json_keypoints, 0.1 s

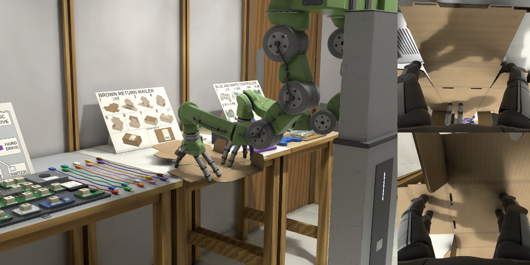R 458 -65 15, 17 0 -99, 0 100 0, 126, tips 19 -75 146, 18 74 146, -18 74 146, -18 -74 147. L 482 166 8, 15 -31 -94, 99 1 15, 126, tips 19 85 141, 18 -85 141, -18 -101 130, -18 101 131. Base. Camera -755 1527 500, 66 -73 -18, -74 -67 0
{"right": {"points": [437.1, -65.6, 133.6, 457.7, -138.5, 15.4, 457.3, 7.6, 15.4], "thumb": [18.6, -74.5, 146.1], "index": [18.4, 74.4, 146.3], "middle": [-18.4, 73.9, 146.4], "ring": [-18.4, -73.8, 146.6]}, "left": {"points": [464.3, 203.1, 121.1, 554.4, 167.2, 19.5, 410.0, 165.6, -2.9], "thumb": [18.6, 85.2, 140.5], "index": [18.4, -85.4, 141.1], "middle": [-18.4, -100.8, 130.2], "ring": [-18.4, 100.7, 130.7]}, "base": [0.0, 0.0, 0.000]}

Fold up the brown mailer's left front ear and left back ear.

{"right": {"points": [446.8, -65.8, 128.4, 458.0, -134.8, 8.8, 457.7, 3.3, 8.9], "thumb": [17.7, -70.3, 147.5], "index": [18.4, 72.6, 147.1], "middle": [-18.4, 72.4, 146.7], "ring": [-18.4, -70.7, 147.8]}, "left": {"points": [471.8, 198.7, 131.6, 555.0, 162.9, 24.2, 409.5, 161.2, 11.4], "thumb": [18.2, 85.1, 140.6], "index": [18.4, -85.3, 141.1], "middle": [-18.4, -100.3, 130.0], "ring": [-18.4, 101.0, 131.1]}, "base": [0.0, 0.2, 0.000]}
